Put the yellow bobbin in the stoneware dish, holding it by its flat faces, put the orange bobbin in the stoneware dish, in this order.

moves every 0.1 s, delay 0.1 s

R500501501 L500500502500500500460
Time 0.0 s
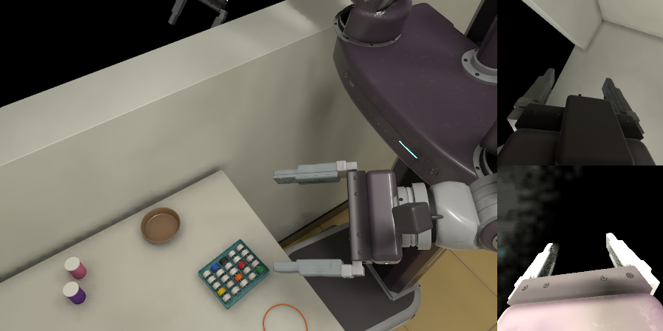C554 R466666473453573451413469538094e514563478 L511608307405529512498533406094e583527318

L499502502502498499460
L498506502506496498460
L496513503514491496466
L494520504522485494500
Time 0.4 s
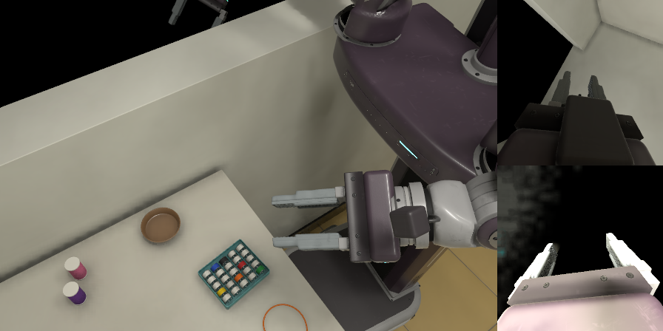C554 R466666473453573451413469538094e514563478 L511610307405530510503539408022e582527318

L493525504528481492500
L493528505531479491500
L493530506532478490500
L493530506532478490500
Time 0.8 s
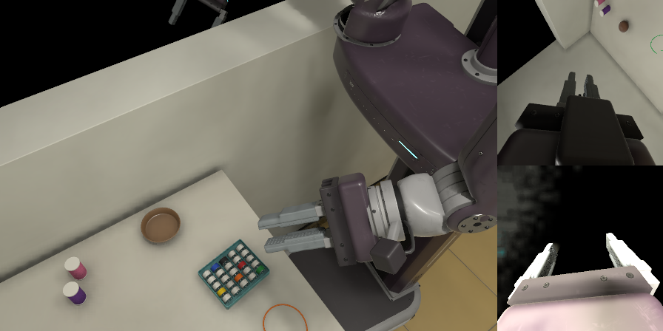C554 R466666473453573451413469538094e514563478 L508620308408539498531570436020e575530318

L493530506533478491500
L493529507532478491500
L494529507532479490500
L494529507532479490500
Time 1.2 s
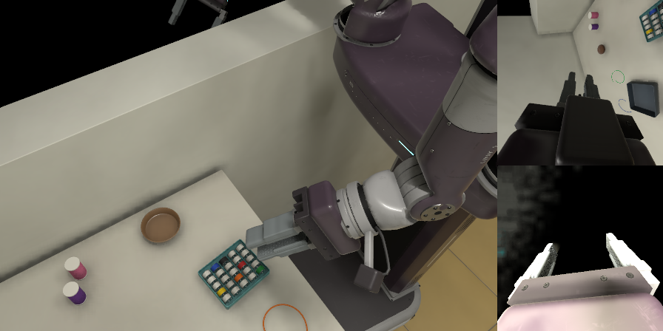C554 R466666473453573451413469538094e514563478 L504633310416554493554583489020e565534320

L494529508532478491500
L494528508531478491500
L493528508529475493500
L493531507525470494500
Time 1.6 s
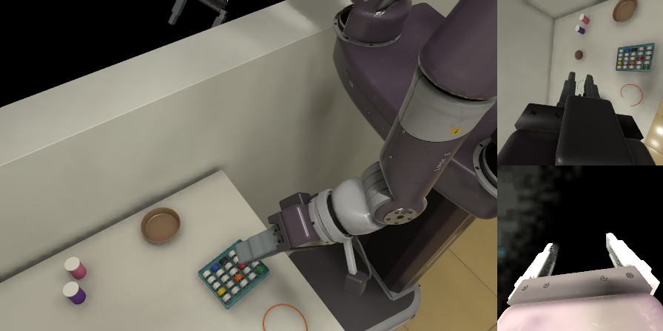C554 R466666473453573451413469538094e514563478 L501645313426567496559568544020e556538320

L492533507522467495500
L492533507521466495500
L493532506520466495500
L493532506521466495500
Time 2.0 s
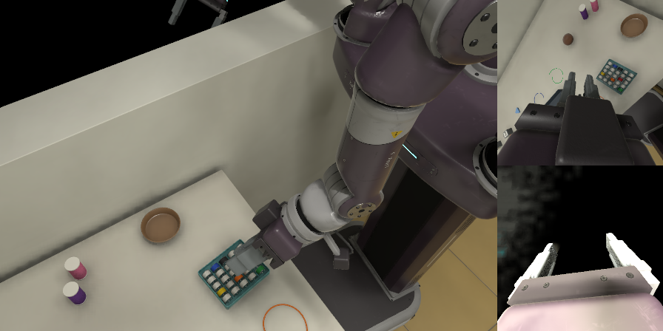C554 R466666473453573451413469538094e514563478 L498659315436575486531542586020e546547325

L494532507521467496500
L494532508521467496500
L494532507521467495500
L495531507521467495500
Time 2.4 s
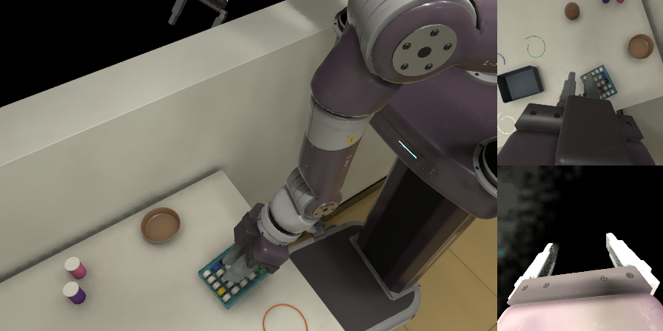C554 R466666473453573451413469538094e514563478 L495673318449584483486511598020e538556330

L495531506517471496500
L495532504512478497500
L496533503508483498500
L496535502506485499500
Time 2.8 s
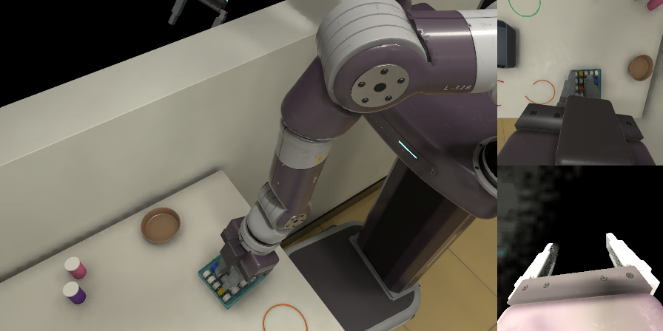C554 R466666473453573451413469538094e514563478 L492687319460591485449492586020e532566330

L497531501504488499500
L498523500502491499500
L499512500501495500500
L500505501
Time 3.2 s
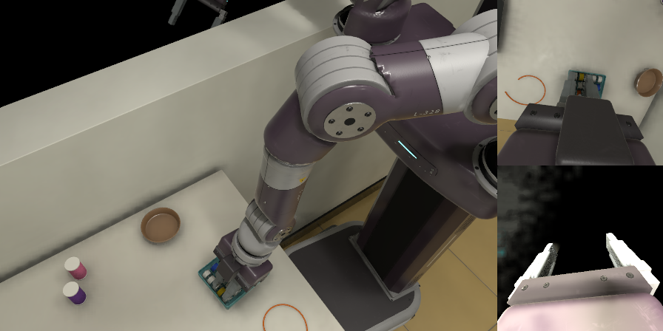C554 R466666473453573451413469538094e514563478 L491698319464592484436489576020e528578331

hold
L500500502500500500500
hold
L500500501
hold
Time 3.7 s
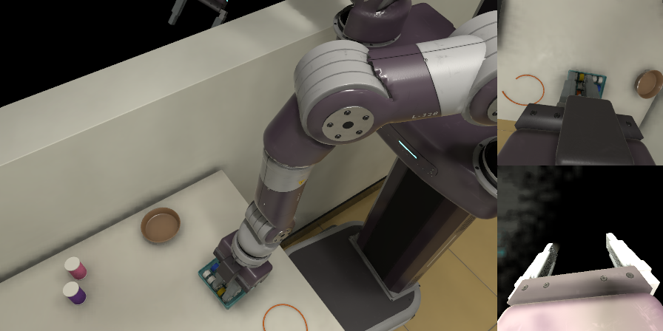C554 R466666473453573451413469538094e514563478 L491700319465592484435488575020e527579331

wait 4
L500500502
hold
hold
hold
L500504500
L500510499
L499516497
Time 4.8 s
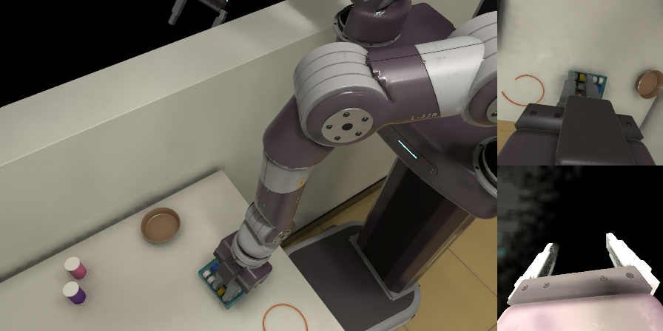C554 R466666473453573451413469538094e514563478 L491701319465592484435488575020e527580331

L499518497
L499515498
L500511499
L500507500
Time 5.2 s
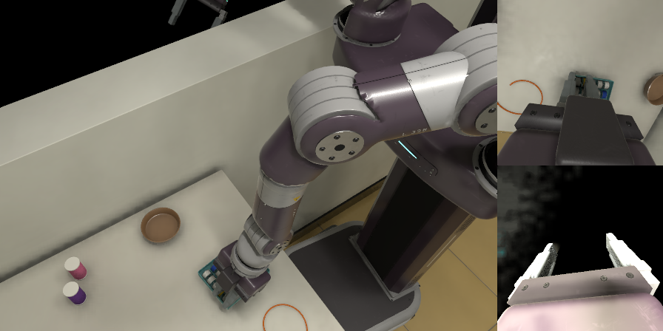C554 R466666473453573451413469538094e514563478 L491708318465592484435488575020e526587329

L500505501
hold
hold
L501502501500500500490
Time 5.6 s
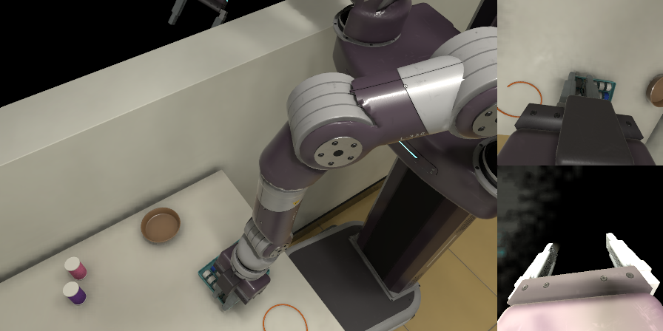C554 R466666473453573451413469538094e514563478 L491709318464592484435488575020e526589329

hold
hold
L501501501500500500497
hold
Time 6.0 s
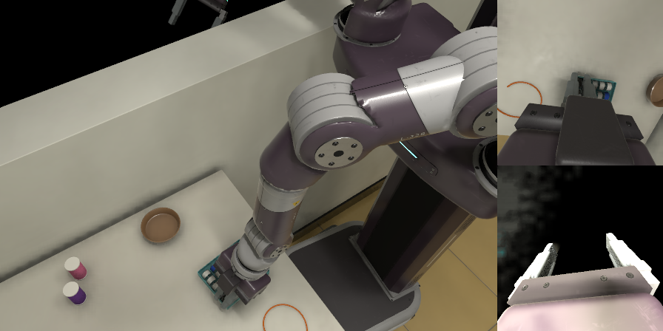C554 R466666473453573451413469538094e514563478 L491709318464592484435488575011e526589329

hold
L500497502
L500493502
L500486501
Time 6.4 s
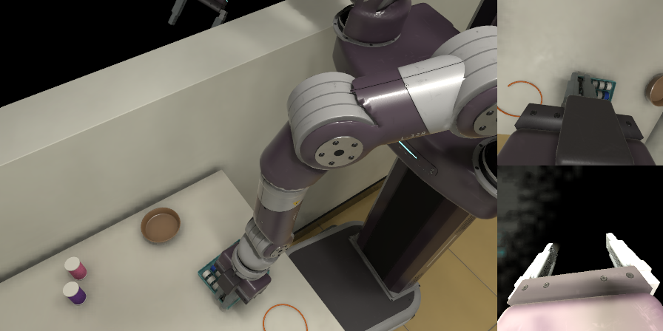C554 R466666473453573451413469538094e514563478 L491709318464592484435487575011e526588329

L501482499499500499500
L508485492497500496500
L515491484496500494500
L517500481495500493500
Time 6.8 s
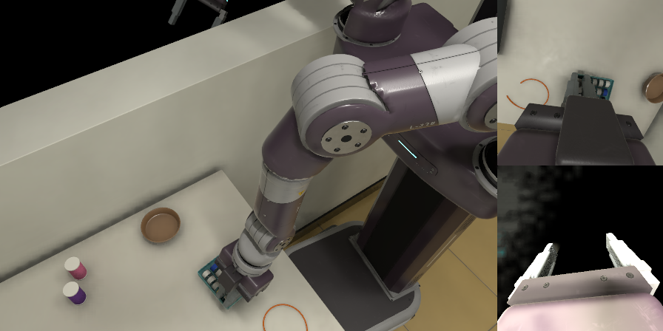C554 R466666473453573451413469538094e514563478 L492703316466592483435490575011e527582329

L514509483496500493500
L509517491497500496500
L504519498
L502515501
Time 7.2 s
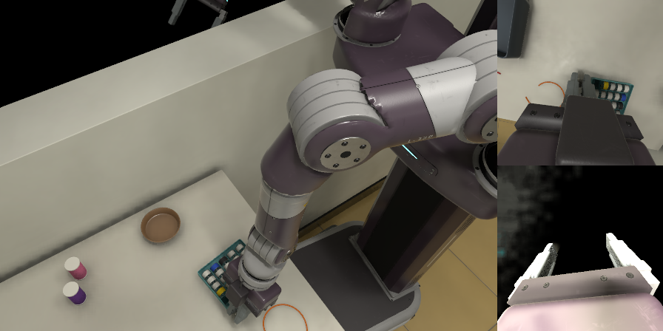C554 R466666473453573451413469538094e514563478 L498707309474594478434500576011e526584325

L500509501500500500509
L500504501
hold
hold
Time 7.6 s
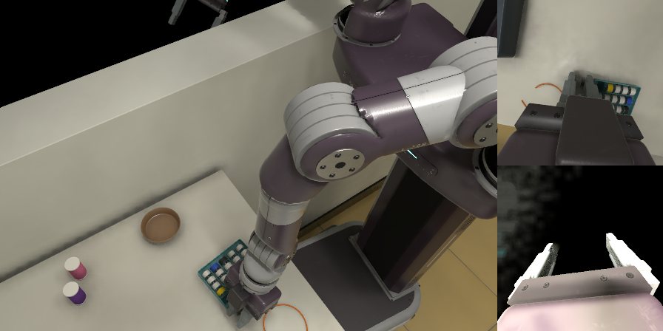C554 R466666473453573451413469538094e514563478 L498711309474594478434500576020e526588325

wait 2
L500494501
L499487503
L493484510503500503500
L485486518506500507500
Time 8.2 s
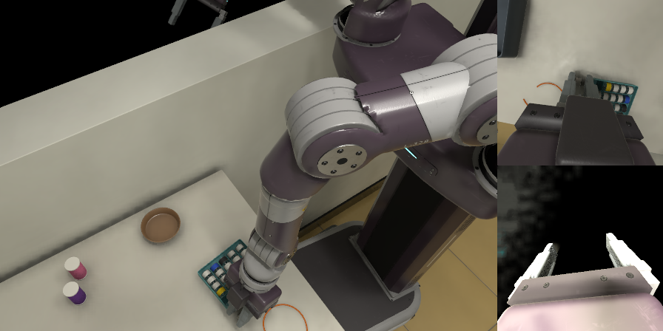C554 R466666473453573451413469538094e514563478 L498708309474594478434500576020e526586325

L480492523508500510500
L479498525508500511500
L484502520506500508500
L491505513504500504500
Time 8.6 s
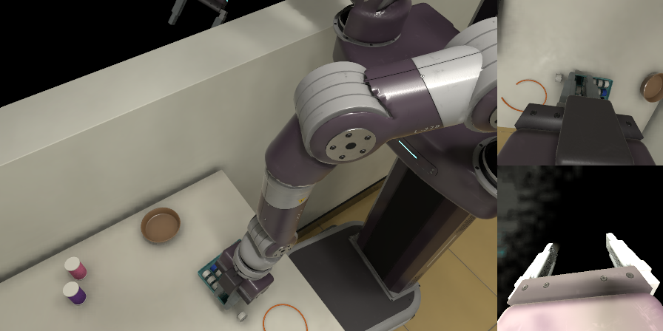C554 R466666473453573451413469538094e514563478 L492704316464592486435486575020e528584328

L496504507
hold
L500500501
hold
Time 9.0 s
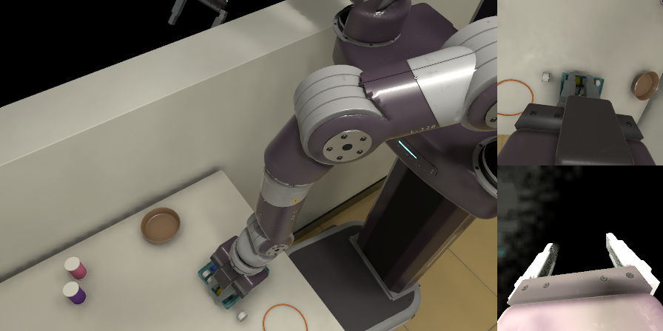C554 R466666473453573451413469538094e514563478 L488705321459591490436479574020e528586329

hold
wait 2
L500503501
L500507501
L500508500
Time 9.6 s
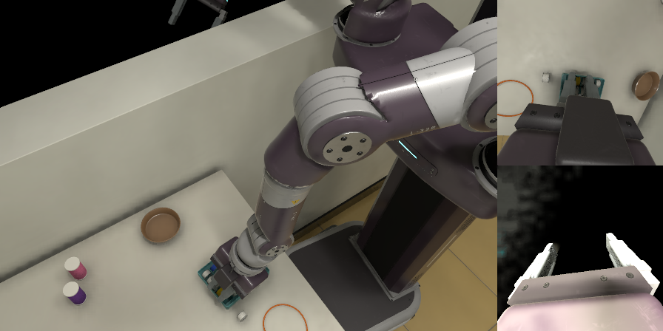C554 R466666473453573451413469538094e514563478 L488706321459591490436479574020e528586329

L500506500
L500506501
L500505502
hold
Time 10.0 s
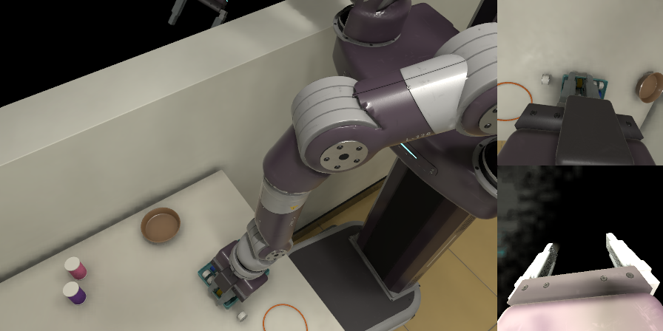C554 R466666473453573451413469538094e514563478 L488709320459591490436479574020e528589328

hold
L500500501500500500490
hold
hold
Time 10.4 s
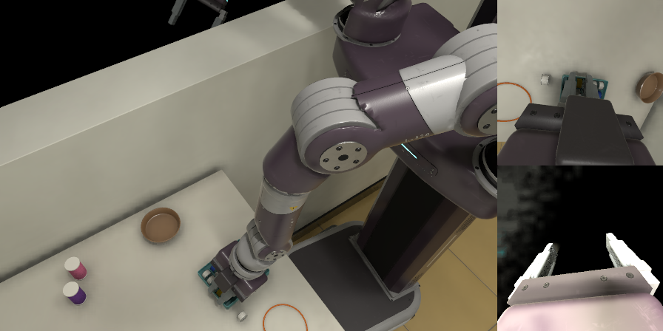C554 R466666473453573451413469538094e514563478 L488709320459591490436479574011e528590329

L501501501499500500497
hold
hold
hold
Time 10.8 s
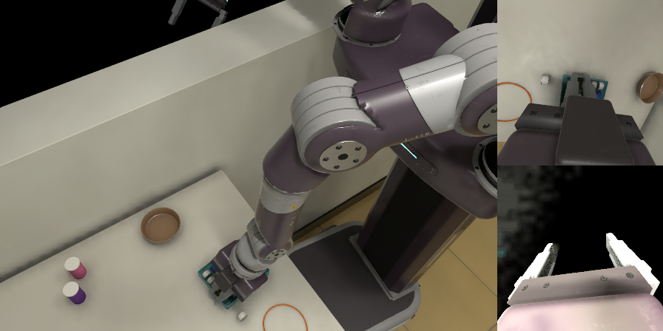C554 R466666473453573451413469538094e514563478 L488709320459591490436479574011e528590329

hold
L500496501
L501490501
L500481501
L500475502
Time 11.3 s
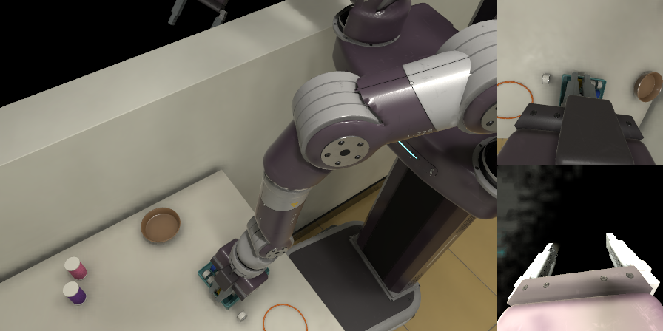C554 R466666473453573451413469538094e514563478 L488707320459591490436479574011e528588329

L496470505500501500500
L491471511499503500500
L480481524496508500500
L469492536494512500500
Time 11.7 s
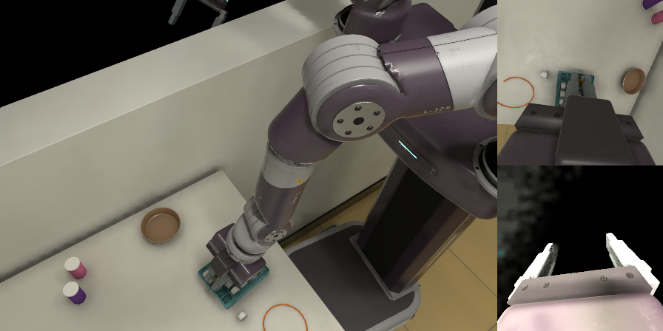C554 R466666473453573451413469538094e514563478 L486695323458590490439480576011e529577330

L464499543493514499500
L462500544493515500500
L463500543494515500500
L464500542494515500500
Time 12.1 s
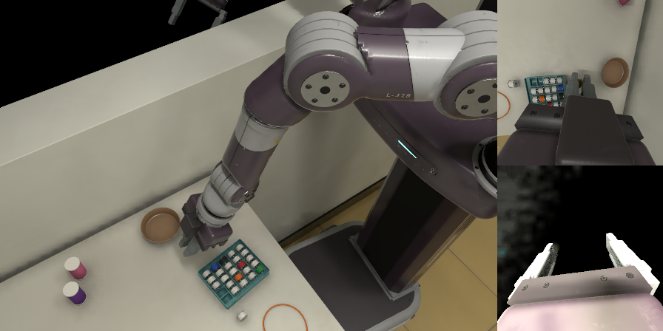C554 R466666473453573451413469538094e514563478 L471694341457590490455489589011e525579343

L466500540494514500500
L467500538495513501500
L469503535495512501500
L471509532495511500500
